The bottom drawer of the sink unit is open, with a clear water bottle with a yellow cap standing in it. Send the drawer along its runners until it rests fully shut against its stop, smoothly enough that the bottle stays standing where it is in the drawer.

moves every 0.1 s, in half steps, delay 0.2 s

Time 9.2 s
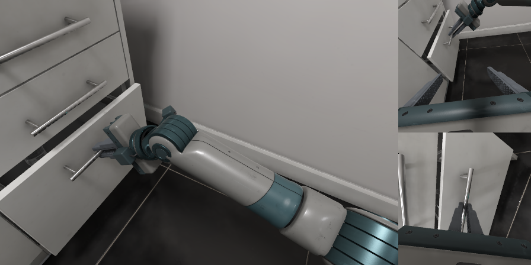C546 R441617342426558536551582474011e563585274 L436598260516567573596508472128e416594138

R479494512
R483494510
R485494509
R488494507
R491494505
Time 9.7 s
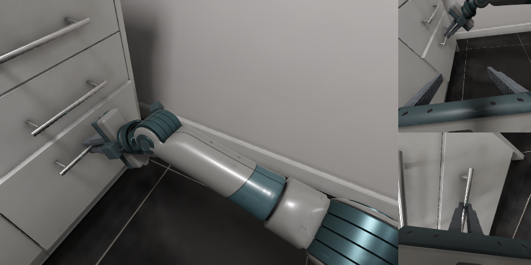C546 R434617345426558536551582474011e554578273 L436598260516567573596508472128e416594137

R496494505
R494494506
R494494506
hold
hold
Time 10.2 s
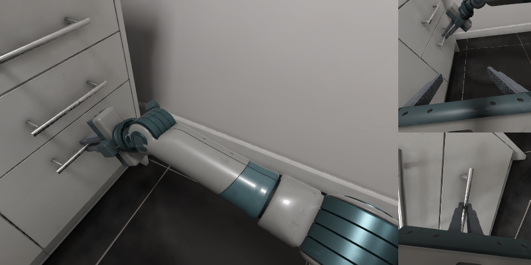C546 R432617346427558536552582474011e551574272 L436598260516566573595508471128e416594138

hold
R494494506503502501524
hold
hold
hold
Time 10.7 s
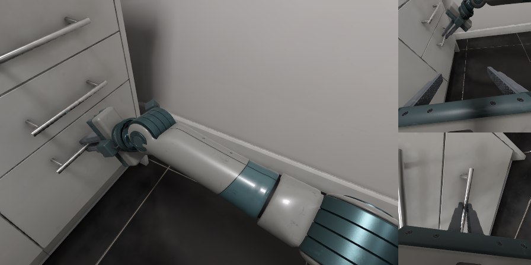C546 R432617347427558536551582474026e550573272 L436598260516567573596508472128e416594137

R511494495
R523488488
R541478480501500502518
R555466471e578560521 L500498500
R568460466498500501540
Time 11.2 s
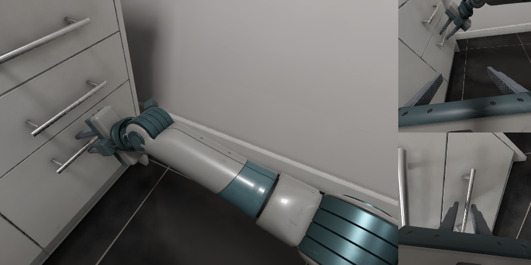C546 R432616347427558537552582474035e551575273 L436598260516566573595508471128e416594138

R577456461498498501540
R582458457500498500540 L502498499
R585460455500498500534
R585466455
R582472457
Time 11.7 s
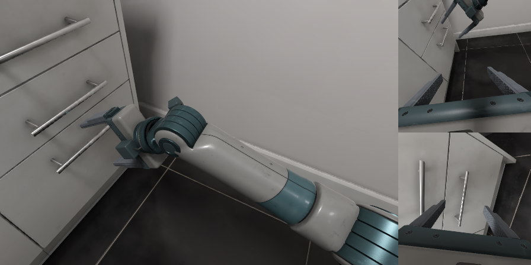C546 R447608339427557537551582474123e570588276 L436598260516566573595508471128e416594137

R570478465e563528504
R552484473e549518503
R532490483e530510503
Re513504499
R505496497500500500500
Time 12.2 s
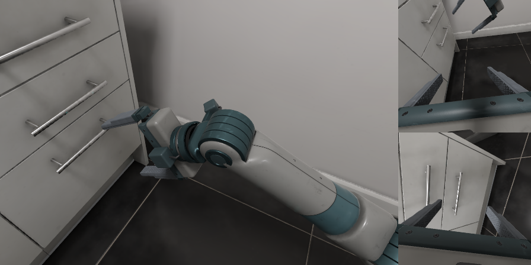C546 R464602331427557537551582474127e586596277 L436598260516566573595508471128e416594138

hold
hold
hold
hold
hold
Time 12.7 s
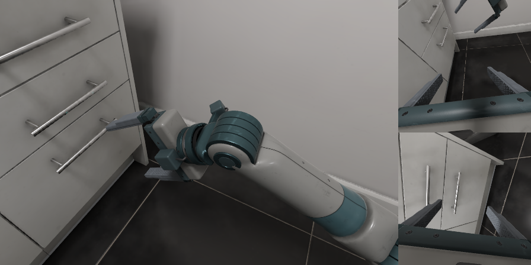C546 R466602330427557537551582474127e588597277 L436598260516566573595508471128e416594138

hold
hold
hold
hold
hold
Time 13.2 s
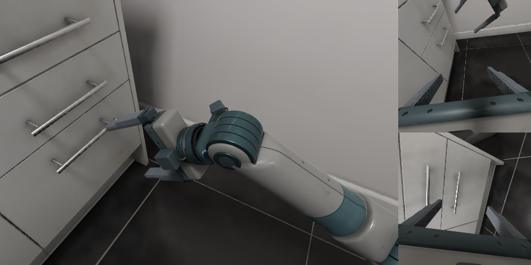C546 R466602330427557537551582474127e588597277 L436598260516567573595508471128e416594138

done
